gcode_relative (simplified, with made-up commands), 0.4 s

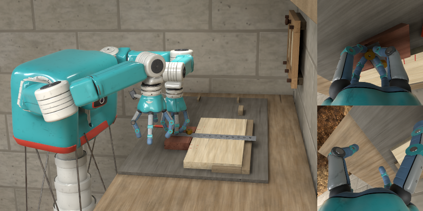R 464 -273 141, 0 1 -100, 96 28 1, 70, tips 0 -42 123, 96 0 108, 0 42 123, -96 0 109. L 437 6 56, 0 1 -100, -46 89 1, 23, tips 0 18 123, 18 0 123, 0 -19 122, -18 0 123. Base. Camera 983 -1556 645, -35 89 -29, 93 35 -3

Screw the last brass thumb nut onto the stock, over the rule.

T1 G91 G1 X0.0 Y0.0 Z0.0 A0.0 B0.0 C0.0 S70.2
T2 G91 G1 X-0.2 Y0.4 Z-0.1 A0.0 B-0.2 C42.6 S30.1
T2 M100 (thumb) 0.0 3.8 0.1
T2 M100 (index) 2.7 0.0 0.2
T2 M100 (middle) 0.0 -1.3 0.1
T2 M100 (ring) -1.8 0.0 0.1
